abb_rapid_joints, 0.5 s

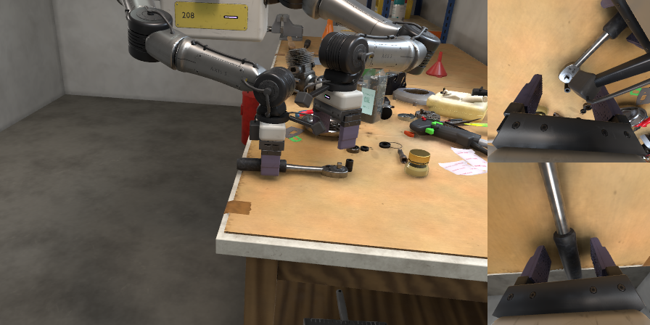R joints 74 -18 -99 54 79 -78 -21, 489 207 22, 0 0 -100, 100 8 0, 66. L joints 52 56 -54 106 71 -98 -15, 492 338 100, 0 0 -100, -84 -54 0, 80. Torso joints 389. Camera 1399 242 446, -90 -9 -42, -12 99 3
T_ROB_R: MoveAbsJ [73.9,-18.0,-98.5,53.6,79.4,-78.5,-20.6], vmax, fine, tool0;
T_ROB_R: g_MoveTo 66.0;
T_ROB_L: MoveAbsJ [51.8,56.3,-54.3,105.8,71.1,-97.6,-15.2], vmax, fine, tool0;
T_ROB_L: g_MoveTo 80.0;
Set_torso [389.1];

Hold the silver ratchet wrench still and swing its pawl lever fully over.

T_ROB_R: MoveAbsJ [82.1,-15.8,-94.0,61.1,84.2,-84.9,-17.1], vmax, fine, tool0;
T_ROB_R: g_MoveTo 94.0;
T_ROB_L: MoveAbsJ [55.3,56.6,-52.6,107.2,74.4,-102.2,-14.2], vmax, fine, tool0;
T_ROB_L: g_MoveTo 94.0;
